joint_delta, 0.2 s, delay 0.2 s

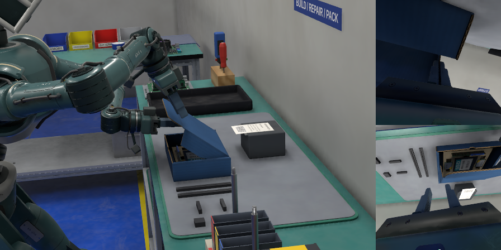R joints 105 45 -88 111 85 -86 57, 490 -158 211, 39 4 -92, -16 99 -2, 34. L joints 67 31 -101 120 -21 -94 101, 506 82 101, 99 3 -13, -3 100 -3, 2. Torso joints 360. Base. Camera 347 -1727 684, 10 95 -31, 99 -12 -6

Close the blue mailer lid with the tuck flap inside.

R516424503444533453365500 L500499500499501500500498 B500500500
